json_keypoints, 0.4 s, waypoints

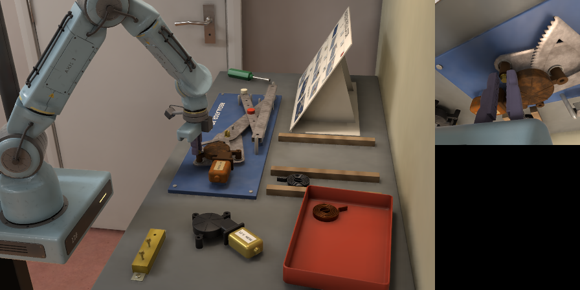R 430 256 55, 0 0 -100, 20 98 0, 12. Base. Camera 768 -1007 727, -19 87 -46, 98 20 -4
{"arm": {"points": [429.6, 255.2, 174.5, 426.5, 239.7, 54.5, 433.0, 271.4, 54.5]}, "base": [0.0, 0.0, 0.000]}

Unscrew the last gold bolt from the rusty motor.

{"arm": {"points": [432.0, 255.1, 174.5, 426.1, 247.3, 54.5, 438.5, 263.5, 54.6]}}
